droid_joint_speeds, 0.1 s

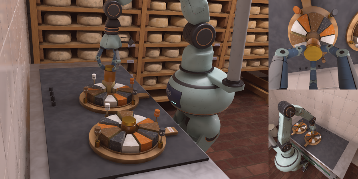R joints 7 14 121 2 39 -57, 387 -45 980, 0 1 -100, 65 76 0, 44, tips 0 -31 145, 26 15 145, -26 15 145. Torso joints 293. Base. Camera 699 1046 1359, -34 -85 -39, -94 34 8

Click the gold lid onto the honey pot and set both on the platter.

[0.01, 0.39, 0.10, 0.02, -0.50, -0.03, 0.79, 0.000, 0.000, 0.000, 0.000, 0.000, 0.000, 0.000, 0.000, 0.000, 0.000, 0.000, 0.000, 0.00]
